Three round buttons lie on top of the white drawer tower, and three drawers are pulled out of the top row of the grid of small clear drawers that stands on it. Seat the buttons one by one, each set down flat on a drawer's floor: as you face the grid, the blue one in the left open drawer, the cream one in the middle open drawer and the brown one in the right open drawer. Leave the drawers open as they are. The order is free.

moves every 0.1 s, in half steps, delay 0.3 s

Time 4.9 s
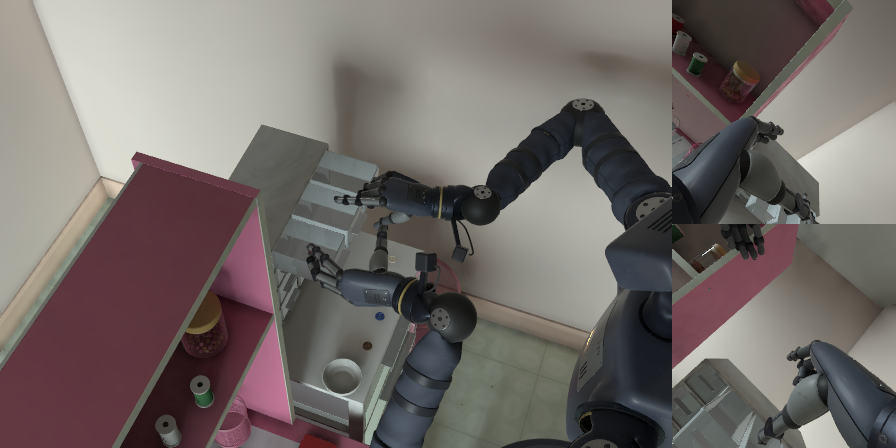C553 R502811487422560518438422495072t515488623i515606624m506544575r490540567l479539560e613807538 L497773445477521595596489526096t515512623i521394624m504394625r487393622l472396602e510819356

R511522500496504499500t500503501i500497501
R522548500490508498500t500511502i500489502
R530566499486512497500t500511501i500489501e516526498
R534576500486512497500t500511500i500487497
R539584500485514494500t500509496i500489491
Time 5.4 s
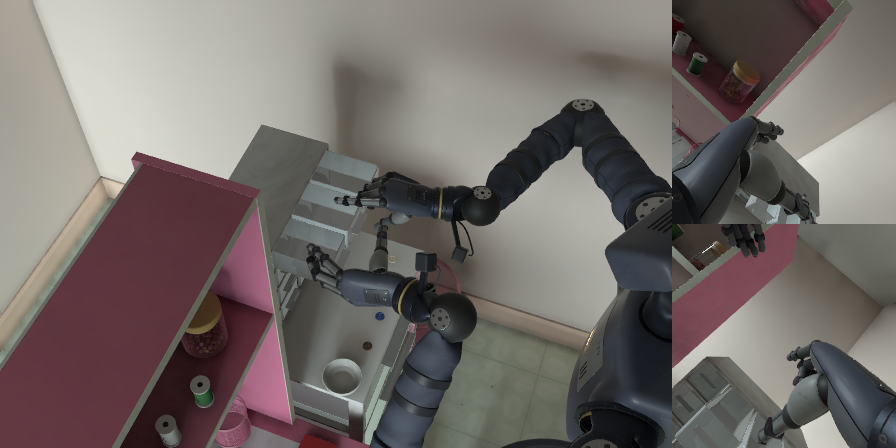C553 R503813487423561518437422497071t515488623i515605624m506544575r490540567l479539560e613807537 L497773445477521595596489526096t515512623i521394624m504394625r487393622l472396602e510819356

R541592499483516494500t500510491i501486483
R537594499484516492500t501512483i501489486
R532596501485518488500t501509486i501490492e506538485
R525596503488522482500t500511491i500495498e492536482
R518598505489524479500t500508498e485540479
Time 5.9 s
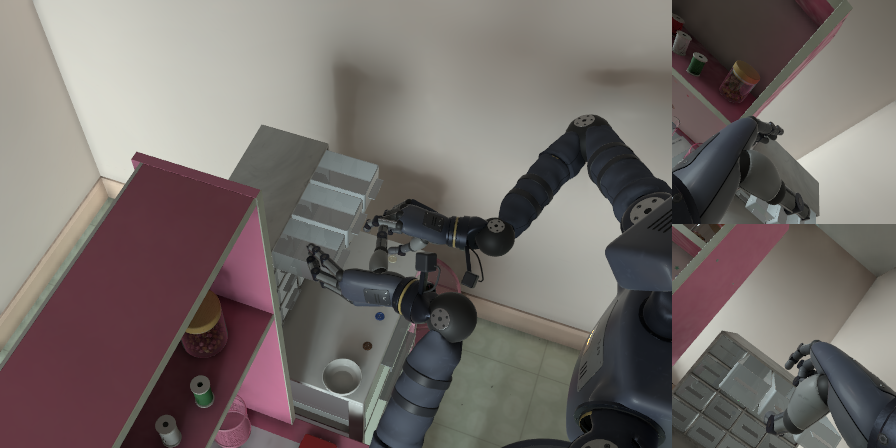C553 R513835487428567518435426516040t515507621i516581616m506544575r490540567l479539560e618817535 L497773445477521595596489526096t515512623i521394624m504394625r487393622l472396602e510819356

R512598507490522475500t500505498i501494498m500500499r500500498l500501499e483538478
R510594508489520472500t500499500i500498500m500499500r500500499l500501500e483532478
R503584508488514470500t500501500e482520485
R496576509487506467500
R492568510487502467500t501505498i501494498m500500499l500500499
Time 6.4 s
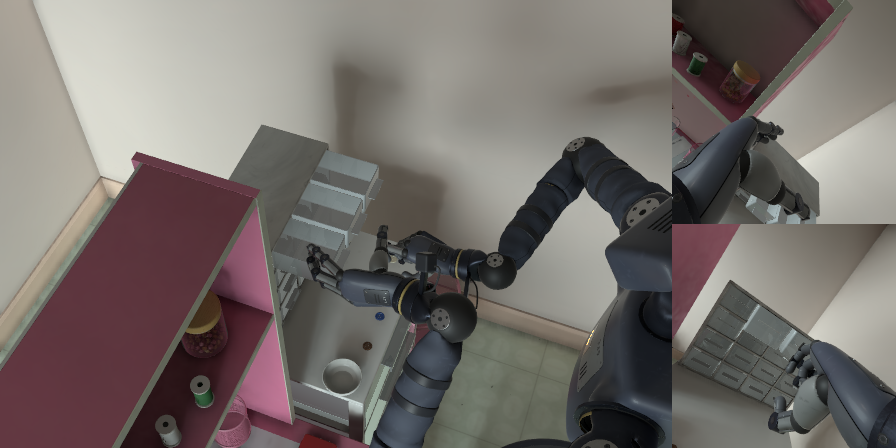C553 R520863489444580522429440538020t516522607i517571607m506544574r490540566l479539560e617828530 L497773445477521595596489526096t515512623i521394624m504394625r487393622l472396602e510819356

R492564510484502468500t501510497i502488496m500500497r500500497l500500497
R492562510484500468500t501500500i500501501m500501500r500500501l500499500
R492560510486500469500t500497501i499506502r500500501e475496497
R492554510487500472500e474496496
R493548508488500476500e477500493
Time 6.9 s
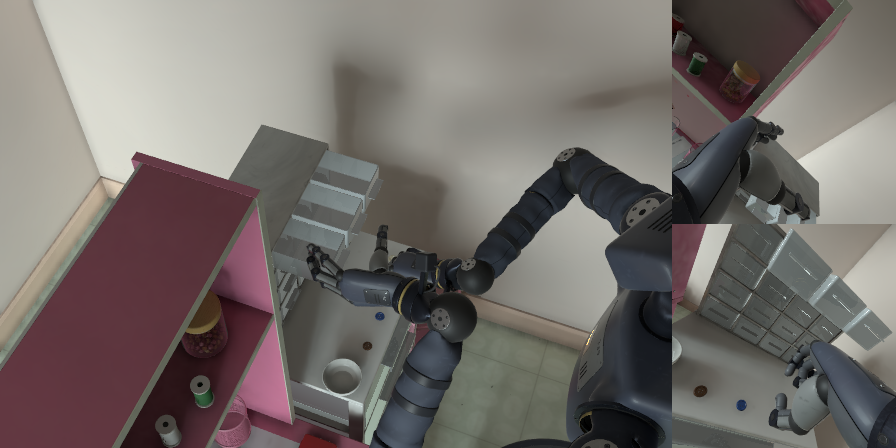C553 R521885491472595513419469549012t517527605i518564606m506543573r490540565l479540558e613831527 L497773445477521595596489526096t515512623i521394624m504394625r487393622l472396602e510819356

R495540507490500481500e481500493
R497530503492500486500
R497516501497500492500
hold
hold
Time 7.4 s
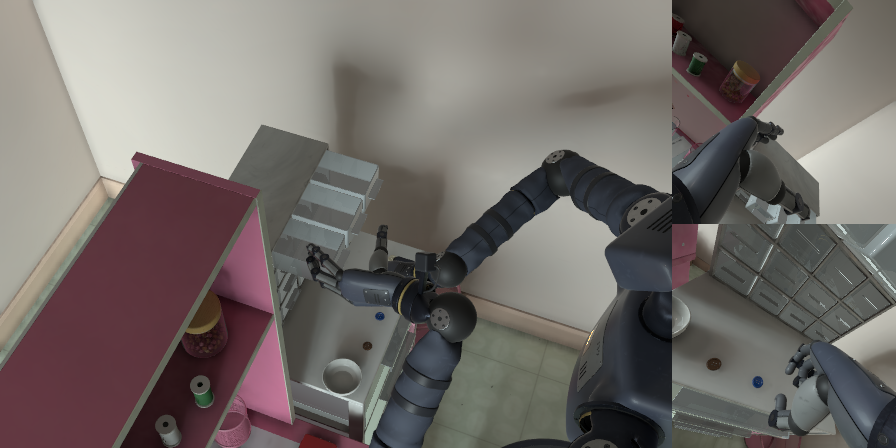C553 R519899493496600502414496551018t517524606i517570608m506544574r490540566l478539559e606831526 L497773445477521595596489526096t515512623i521394624m504394625r487393622l472396602e510819356

hold
R490508494
R476518489
R473520485
R479516488
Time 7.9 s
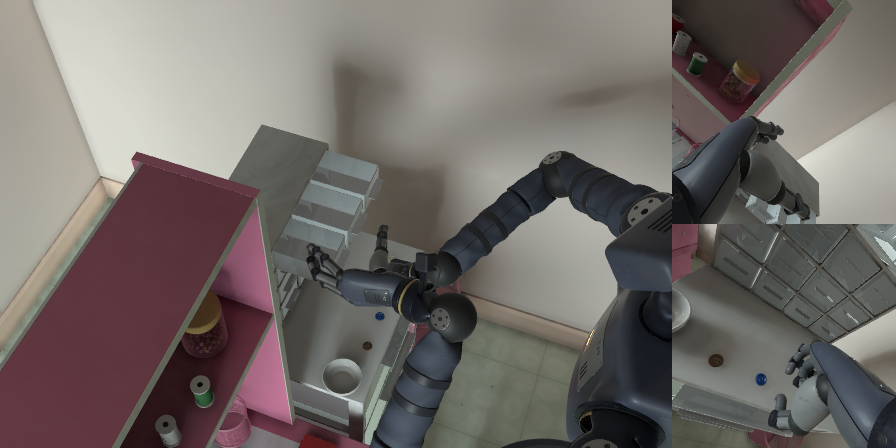C553 R519902493500600500414500551018t517524606i517570608m506544574r490540566l478539559e605831525 L497773445477521595596489526096t515512623i521394624m504394625r487393622l472396602e510819356

R488510493
hold
hold
hold
R502508501
